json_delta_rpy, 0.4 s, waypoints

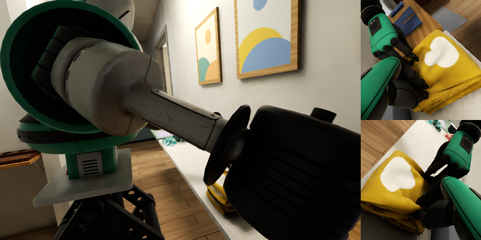R 433 -63 86, 1 9 -100, 6 99 9, 0, tips 14 37 125, 21 52 126, 3 52 125, -13 48 122, -28 50 110. L 433 41 87, 0 -10 -99, 0 99 -10, 0, tips 14 -38 125, 21 -51 126, 4 -50 125, -13 -47 122, -28 -48 110. Base. Camera 82 -524 408, 27 95 -16, 95 -29 -9

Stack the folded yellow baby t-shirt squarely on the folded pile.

{"right": {"position": {"x": -0.5, "y": 1.0, "z": -9.3}, "rotation": {"roll": 0.0, "pitch": 0.1, "yaw": 0.0}, "thumb": {"thumb_x": 6.5, "thumb_y": 40.0, "thumb_z": -22.0}, "index": {"index_x": -1.9, "index_y": -22.3, "index_z": -11.2}, "middle": {"middle_x": 1.7, "middle_y": -11.2, "middle_z": -5.6}, "ring": {"ring_x": 0.2, "ring_y": -0.7, "ring_z": -0.3}, "little": {"little_x": 0.1, "little_y": 0.0, "little_z": 0.0}}, "left": {"position": {"x": 0.1, "y": 0.3, "z": -8.6}, "thumb": {"thumb_x": 6.6, "thumb_y": -39.9, "thumb_z": -22.3}, "index": {"index_x": -2.0, "index_y": 23.1, "index_z": -11.3}, "middle": {"middle_x": 1.2, "middle_y": 10.5, "middle_z": -5.8}, "ring": {"ring_x": 0.0, "ring_y": -0.7, "ring_z": -0.1}, "little": {"little_x": 0.1, "little_y": 0.0, "little_z": 0.0}}}
